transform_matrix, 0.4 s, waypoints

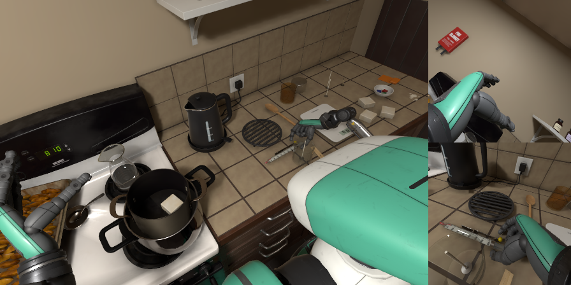R 502 -330 18, -2 49 -87, 100 5 0, 27, tips 15 17 125, 15 76 126, 6 44 74, -10 40 66, -21 39 60. L 371 416 497, 75 -64 17, -53 -73 -43, 96, tips 15 12 123, 21 -106 124, 4 -106 125, -13 -107 122, -28 -104 102. Camera -6 273 794, 65 -28 -71, -49 -87 -10
right matrix: -0.047 0.999 -0.024 0.502 0.871 0.053 0.488 -0.330 0.488 0.002 -0.873 0.018; gripper: 0.027; thumb: 0.015 0.017 0.125; index: 0.015 0.076 0.126; middle: 0.006 0.044 0.074; ring: -0.010 0.040 0.066; little: -0.021 0.039 0.060
left matrix: -0.403 -0.528 0.748 0.371 -0.230 -0.732 -0.641 0.416 0.886 -0.431 0.173 0.497; gripper: 0.096; thumb: 0.015 0.012 0.123; index: 0.021 -0.106 0.124; middle: 0.004 -0.106 0.125; ring: -0.013 -0.107 0.122; little: -0.028 -0.104 0.102

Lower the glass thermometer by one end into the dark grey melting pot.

right matrix: -0.047 0.999 -0.023 0.515 0.871 0.052 0.488 -0.328 0.488 0.002 -0.873 0.014; middle: 0.007 0.044 0.074
